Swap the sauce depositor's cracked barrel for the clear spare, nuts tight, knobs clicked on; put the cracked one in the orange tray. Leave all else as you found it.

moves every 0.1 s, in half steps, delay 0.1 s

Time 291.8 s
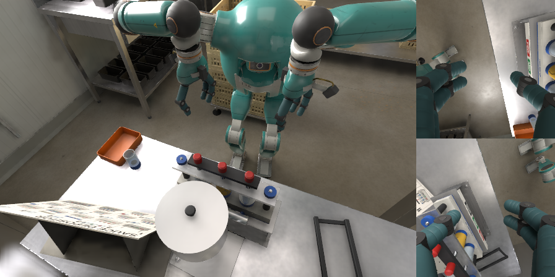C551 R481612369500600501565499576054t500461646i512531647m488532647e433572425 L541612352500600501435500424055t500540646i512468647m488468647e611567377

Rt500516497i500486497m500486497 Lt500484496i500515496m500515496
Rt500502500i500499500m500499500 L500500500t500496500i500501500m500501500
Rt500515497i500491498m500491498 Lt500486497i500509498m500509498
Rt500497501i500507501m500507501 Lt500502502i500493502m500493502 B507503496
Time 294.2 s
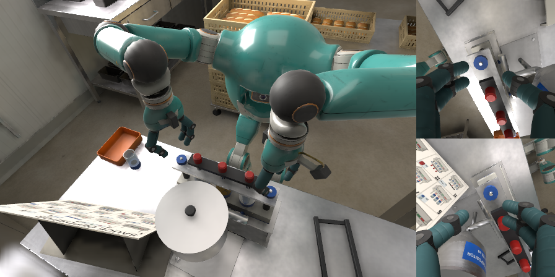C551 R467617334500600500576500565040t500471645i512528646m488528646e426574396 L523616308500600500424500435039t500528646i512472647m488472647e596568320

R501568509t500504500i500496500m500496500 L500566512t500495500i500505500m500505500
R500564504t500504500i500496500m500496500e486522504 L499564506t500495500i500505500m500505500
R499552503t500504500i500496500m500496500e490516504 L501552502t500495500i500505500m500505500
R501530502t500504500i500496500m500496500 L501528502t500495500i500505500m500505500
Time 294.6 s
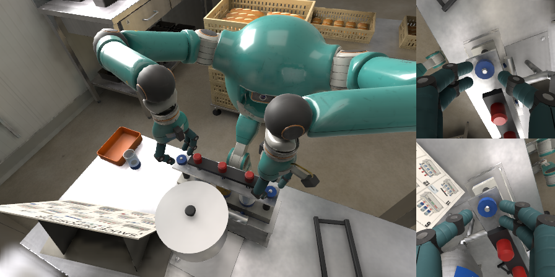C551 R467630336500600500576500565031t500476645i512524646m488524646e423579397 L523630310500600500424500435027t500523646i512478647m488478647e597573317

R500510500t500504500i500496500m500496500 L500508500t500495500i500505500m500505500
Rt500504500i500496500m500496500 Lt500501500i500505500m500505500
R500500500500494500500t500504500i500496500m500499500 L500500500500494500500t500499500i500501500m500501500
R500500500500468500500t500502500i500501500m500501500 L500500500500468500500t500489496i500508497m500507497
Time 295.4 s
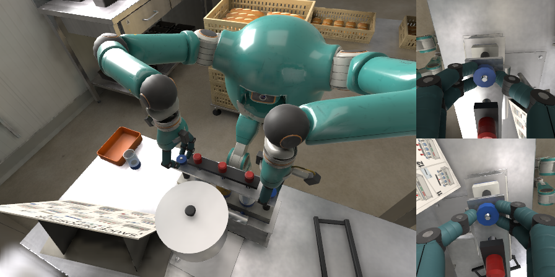C551 R467632336500600500541500591020t500482645i512519646m488520646e423582396 L523631310500600500459500409019t500519645i512482646m488483646e598571318

R501498502500432500500i500480493 L503500501500430500500i500520492
R500498500500458500500i500481493 L501500502500456500500
R500498500500484500500
hold
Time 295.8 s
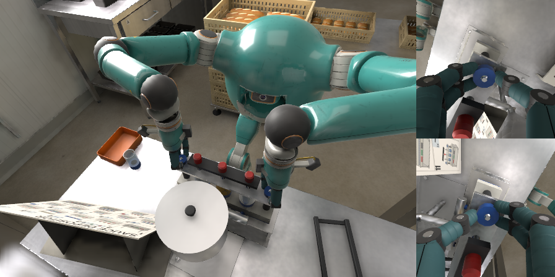C551 R467632336500600500502500600019t500482645i512519646m488519646e423583395 L523631310500600500499500400019t500519645i512482646m488483646e598570319

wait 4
R499496503
hold
hold
R501498502t500518492i500486495m500486495 L500500500t500480492i500515495m500514495
Rt500506498i500495499m500495499 Lt500493498i500505499m500505499
R501500502t500499500i500501500m500501500 Lt500501500i500499500m500499500
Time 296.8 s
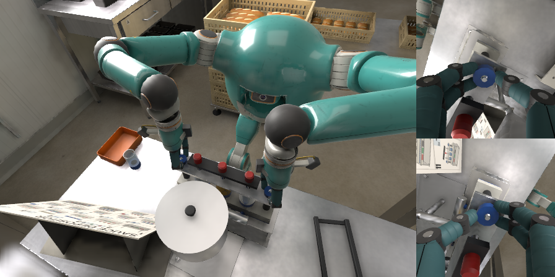C551 R467632336500600500502500600021t500481645i512519646m488519646e423583395 L523631310500600500498500400020t500520646i512482647m488482646e598570319

R501500502500504500500t500498500i500502500m500502500 L500502500500504500500t500502500i500498500m500498500
R501498502500524500500t500498500i500503500m500504500 L500502500500522500500t500503500i500497500m500497500
R500498500500544500500t500497500i500504500m500504500e502490503 L500500500500544500500t500504500i500496500m500496500e499502498
R500498500500554500500m500502500 L500500500500554500500t500505500i500495500m500494500
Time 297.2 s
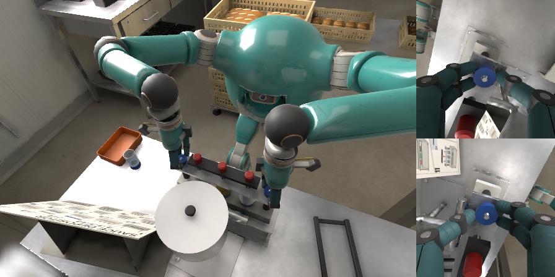C551 R467631336500600500524500597028t500478645i512522646m488523646e423582396 L523631310500600500476500403028t500523646i512478647m488479646e598570319

R502500503500552500500i500502500 L504500502500552500500i500495500m500496500
R514502519500532500500t500498500i500501500m500501500 L528500511500532500500t500502500i500497500
R527500528t500498500i500501500 L552498515i500499500
R529498501 L547498492
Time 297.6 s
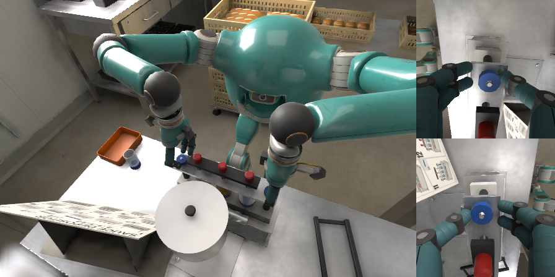C551 R470631338499600499543501590040t500467647i512524646m488524646e423581397 L530631311500600499458499409035t500528646i512475646m488475646e604571319

R519500469502498499500t500508498e521496473 L522498463502500499500
R488500458t500509498 L486500455
R459500464t500503499 L457500466
R444502493t500500501m500501500 L442500494
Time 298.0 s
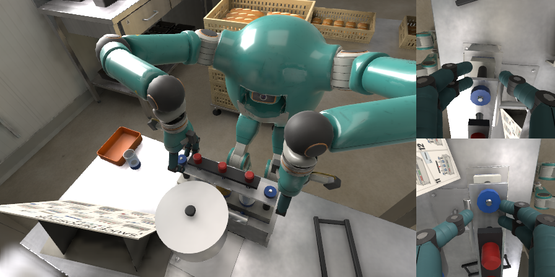C551 R467631332500600501542500591037t500476645i512535648m488524646e425581393 L527631303501600501458501409038t500527646i512475646m488469647e601573318

R435502517 L437498520e444488502
R445502537i500487499m500497500 L446500538m500511499
R469504548t500499500i500494499m500489499 L471500549m500513498
R510502546i500499500m500492499 L507502545i500508499m500506499
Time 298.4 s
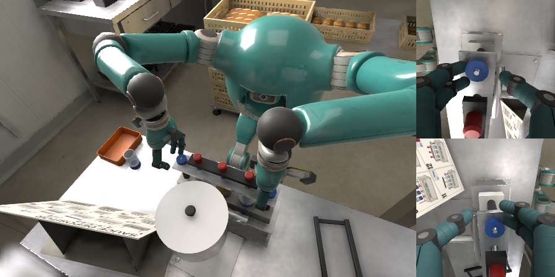C551 R459631340500600500543500591033t500475646i512523646m488526647e419582402 L518630312501600500457501410035t500527646i512473647m488476647e593571318

R543500534m500498500e501488506 L542500533m500501500
R559498508e518484479 L559498508i500501500
R558500480 L564500481
R551498456i500501500 L552504463t500487498m500499500
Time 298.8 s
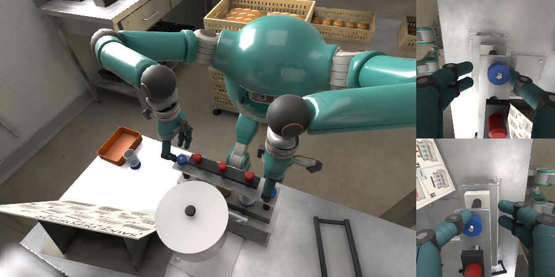C551 R466631341499600499544501590040t500467646i512524646m488525647e421580400 L527630313500600500457500410043t500536647i512476647m488476647e603571319

R541498448t500508499 L529502451t500486497
R495498454t500510498 L490498454t500495499
R455502467t500503499 L456498468t500499500
R439502493 L439500493t500502501
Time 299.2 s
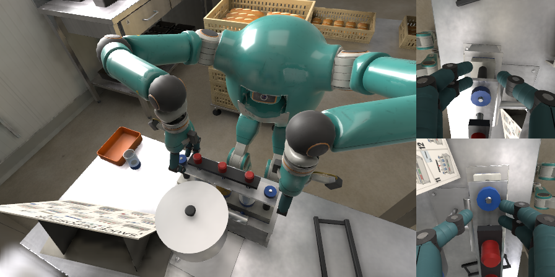C551 R469631332500600500542500591036t500475645i512533647m488525647e425581393 L528630304501600501458501409033t500524645i512475647m488473647e601573318

R435502517t500499501i500492499e470502542 L438500518
R446504538i500488499e468498551 L449502539m500512498
R469504548i500494499m500489498e471498549 L471502549t500501500m500514498e488484507
R510502546i500498500m500492498e485498528 L507502545i500507499m500506499
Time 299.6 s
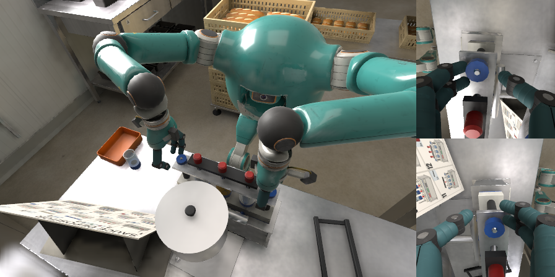C551 R459631339500600500542500591034t500474646i512524647m488527647e419582402 L518630311501600500457501410035t500526646i512472647m488475646e593571318

R543498534i500501500m500498500e500492504 L542498533m500501500
R559498508e517490478 L561500507i500501500
R558500480i500501500 L564502481m500498500
R551498456 L552502463t500487498
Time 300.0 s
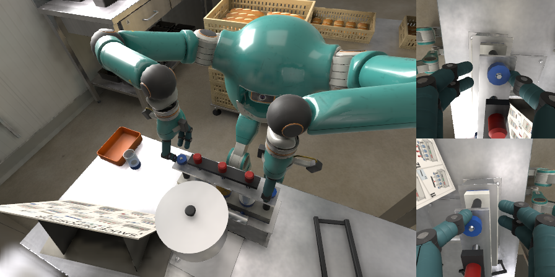C551 R466631341499600499544501590040t500467647i512525647m488525647e421580400 L527630313500600500458500409043t500536647i512475647m488476646e603571319

R540498447t500507498 L529500451t500486498
R495498454t500509498 L490500454t500495499
R456502468t500503499 L456500468t500499500
R440502495t500501500 L440500495t500502500
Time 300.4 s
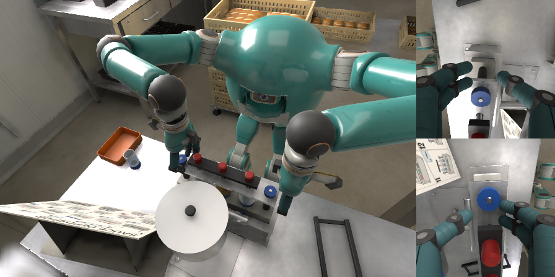C551 R469630332500600500542500591037t500475645i512533647m488525647e425581393 L528630304500600501458501409033t500524645i512475647m488473646e601573318

R435502517t500499500i500492499e472498541 L439500519
R447504536i500488498m500496499e470494550 L448500537m500511499
R469504548i500494499m500489498 L471500549m500513498
R508502547i500499500m500492498 L507502545i500507498m500506499
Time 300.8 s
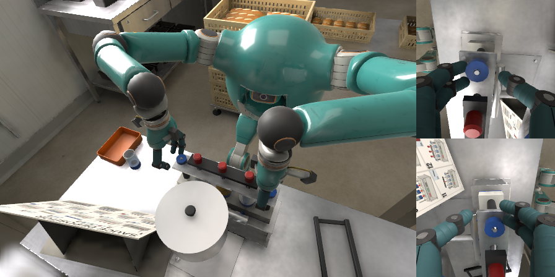C551 R459631340500600500542500591034t500474645i512524646m488525647e419581402 L518630312501600500457501410034t500526645i512473647m488476646e593571318

R543498534m500498499 L542500533i500504499m500501500e543488508
R561498507 L559498508i500501500
R558500480 L565502483
R549498457 L554504462t500487498
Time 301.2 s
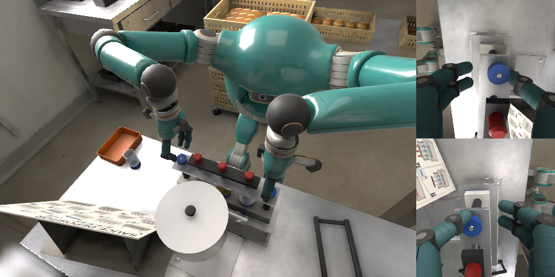C551 R468631340500600499544501590042t500465646i512525647m488524646e421580400 L529630312500600500457500410040t500533646i512475647m488476646e603571319

R539498449t500508499 L530500450t500486498
R495498454t500510499 L490498454t500495499
R455502467t500503500 L455500469t500500501
R439504493e483502522 L439500493t500502501
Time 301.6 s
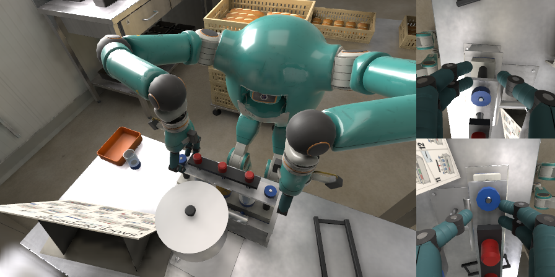C551 R469630332500600500542500591036t500475645i512533648m488524646e425581393 L528630304501600501458501409033t500524645i512475647m488473647e601573318

R435502517t500499500i500492499 L440500517
R445502537i500488498 L450502536t500501500m500511499
R469504548i500494499m500489499 L471502549m500514498e488484507
R510502546i500499500m500492499 L505502546i500507499m500506499
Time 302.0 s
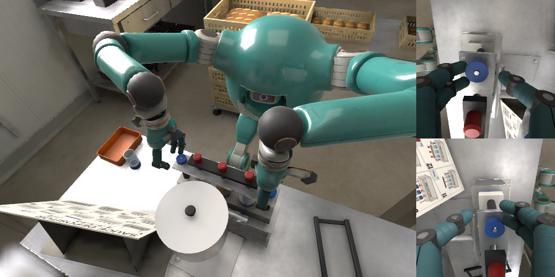C551 R459631339500600500542500591034t500474645i512524646m488526646e419582402 L518630311501600500457501410036t500526646i512472647m488474647e593571318

R543500534m500498500 L543498534m500501500
R559498508 L559498508
R558500480m500501500e528490459 L564502481
R551498456 L554504462t500487498m500499500
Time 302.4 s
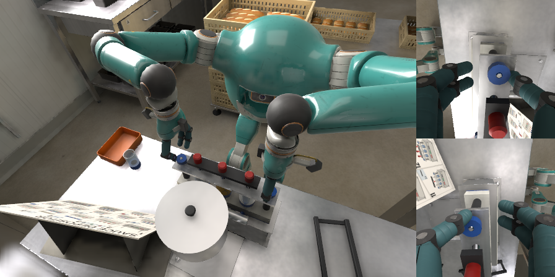C551 R468631340499600499544501590042t500465647i512525647m488524646e421580400 L529630312500600500457500410040t500533647i512475647m488476647e603571319

R544498449t500507499 L532502454t500486498
R518498468t500510498 L514500465t500494499i500499500
R497502488t500503499 Lt500499500
R494502499 Lt500502500
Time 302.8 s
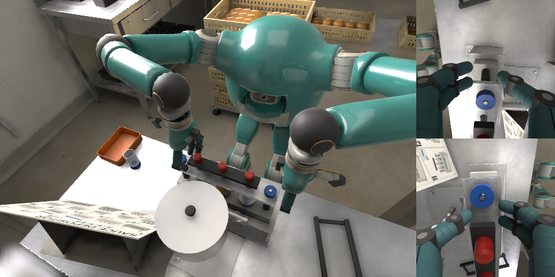C551 R472631334500600500542500591032t500475645i512525647m488525646e426580393 L532630306500600500458500409032t500524645i512475647m488475647e606572319

Rt500499500
Lt500502500
hold
hold
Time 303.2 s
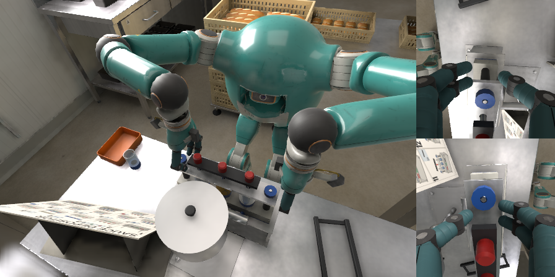C551 R472630334500600500542500591033t500474645i512525647m488525646e426580393 L532630306500600500458500409034t500526645i512474647m488475647e606572319

R500502500
hold
hold
hold
R477498486 L477498486
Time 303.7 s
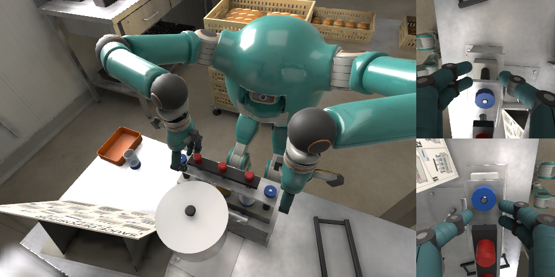C551 R472631334500600500542500591033t500474645i512525647m488525646e426580393 L532630306500600500458500409034t500526645i512474647m488475647e606572319

R455498477 L453498478
R442500494 L440500495i500501500
R437502516i500491498e472500539 L438500518e449490501
R445504537i500487498 L448500537m500512498
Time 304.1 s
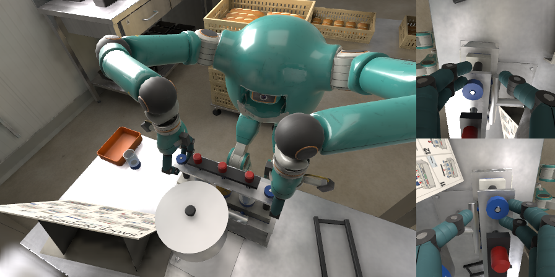C551 R463630334500600500542500591041t500474645i512529647m488535648e423581397 L522629306501600501457501410040t500526645i512473647m488465648e595572318

R469504548i500494499m500488499 L471502549m500514498
R512502545i500499500m500492499 L507502545i500508498m500506499
R545498533m500498500 L542500533i500504499m500501500
R559498508 L561498507i500501500m500498500
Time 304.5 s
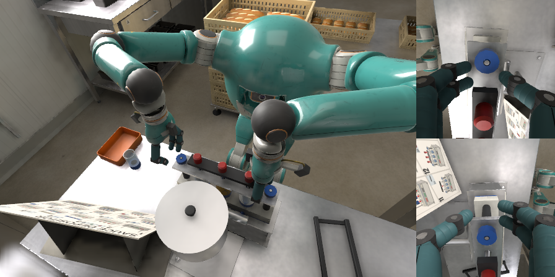C551 R463630343500600499542501591033t500474645i512524646m488524647e419581403 L521629315499600500457499410036t500530646i512475646m488477646e597570319

R557500481 L564502481
R551498456t500501500m500501500e535492450 L554504462t500487498
R540500447t500507499e534496453 L529502451t500486498
R495500454t500509499e517502475 L492500453t500494499
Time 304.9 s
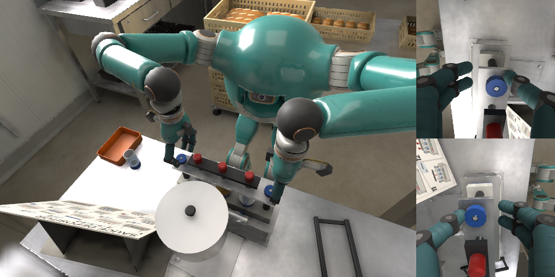C551 R472630337500600500543500590037t500470646i512524646m488525647e425580394 L531630309500600500458500409035t500527646i512475647m488475646e606572319

R456500468t500503500 L456500468t500499500
R439500493t500501500 L439498493t500502501
R435502517t500499500 L439500519m500502500
R445504537i500487498 L449502539t500502500m500512499e463486505
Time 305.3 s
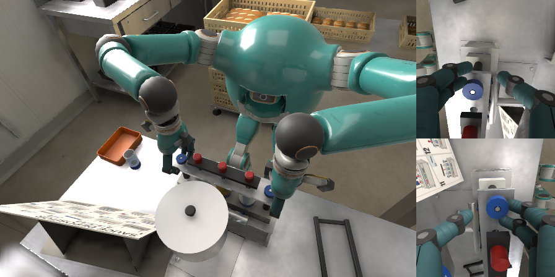C551 R464630334500600500542500591040t500475645i512530647m488535648e423581396 L523629306501600501457501410039t500525646i512473647m488465648e595572317

R467504549i500494499m500489498 L470502550m500514499
R510502546i500498500m500491499 L507502545i500507499m500506499
R543500534i500501500m500497499 L542500533m500501500
R558498506m500500501 L560498505i500501500
